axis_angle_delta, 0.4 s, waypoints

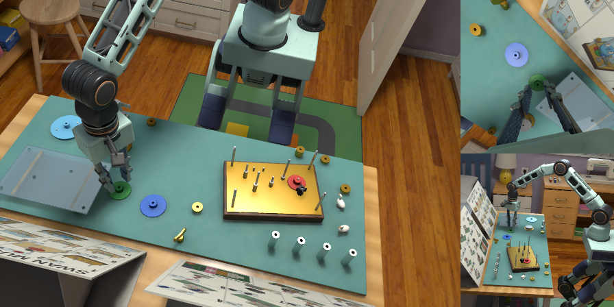R 572 -235 65, 0 0 -100, 85 -53 0, 31. Base. Camera 980 57 772, -61 -7 -79, -22 97 9

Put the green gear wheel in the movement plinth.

position: 0.0 0.0 -2.6; rotation: 0.93 -0.34 -0.12 0.2
base: 0.0 0.0 0.0
